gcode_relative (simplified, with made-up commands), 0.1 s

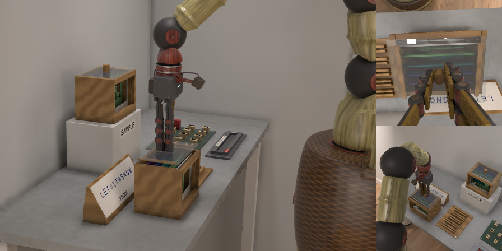R 496 291 171, 0 0 -100, -7 100 0, 18. Base. Camera -73 1692 663, 33 -90 -28, -94 -35 3

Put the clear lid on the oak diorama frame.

G91 G1 X-1.7 Y0.0 Z-2.1 A0.0 B0.0 C0.0 S1.4
